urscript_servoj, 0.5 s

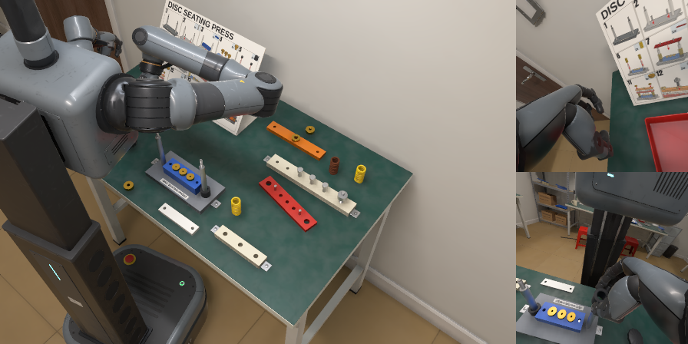R joints 55 43 -65 127 112 -99 -56, 263 -60 207, -15 -34 -93, -93 37 2, 22, tips 17 26 124, 25 64 125, 6 66 125, -14 43 57. L joints 3 58 -33 128 13 -74 69, 490 259 144, 0 0 -100, -97 -26 0, 19, tips 17 -22 108, 26 -70 109, 6 -44 75, -13 -40 67. Torso joints 728. Base. Camera -485 -733 1222, 56 26 -79, 43 -90 0
servoj([0.9601, 0.7516, -1.1278, 2.2108, 1.9521, -1.7235, -0.9767]) # right
rq_move(195) # right
set_thumb([0.017, 0.026, 0.124]) # right
set_index([0.025, 0.064, 0.125]) # right
set_middle([0.006, 0.066, 0.125]) # right
set_ring([-0.014, 0.043, 0.057]) # right
servoj([0.0438, 1.0085, -0.5682, 2.2342, 0.2310, -1.2982, 1.2006]) # left
rq_move(205) # left
set_thumb([0.017, -0.022, 0.108]) # left
set_index([0.026, -0.070, 0.109]) # left
set_middle([0.006, -0.044, 0.075]) # left
set_ring([-0.013, -0.040, 0.067]) # left
set_torso([0.728])
set_base([0.000, 0.000, 0.0000])

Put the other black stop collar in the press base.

servoj([0.9325, 0.7425, -1.1667, 2.1941, 1.8834, -1.7019, -1.0086]) # right
rq_move(235) # right
set_thumb([0.018, 0.040, 0.121]) # right
set_index([0.024, 0.056, 0.123]) # right
set_middle([0.006, 0.060, 0.123]) # right
set_ring([-0.013, 0.043, 0.057]) # right
set_ring([-0.013, -0.040, 0.066]) # left
set_base([0.000, 0.000, -0.0001])
